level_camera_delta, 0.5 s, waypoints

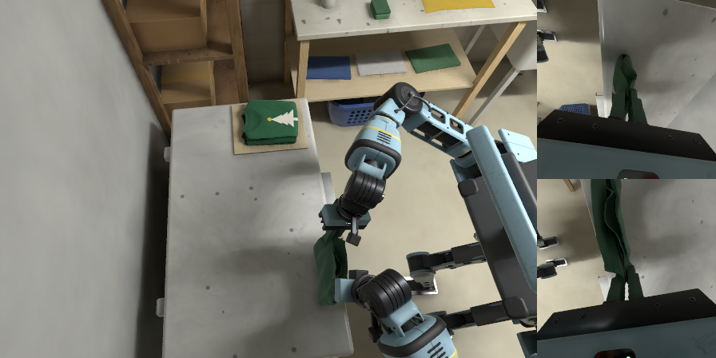R 140 924 324, -25 95 -19, -95 -27 -12, 7. L 152 915 186, -25 94 22, -97 -25 1, 8. Base. Camera 1940, -2 88 48, 100 3 0

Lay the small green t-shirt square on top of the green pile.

R487432499502495462497 L489433500502495462498 B500500500
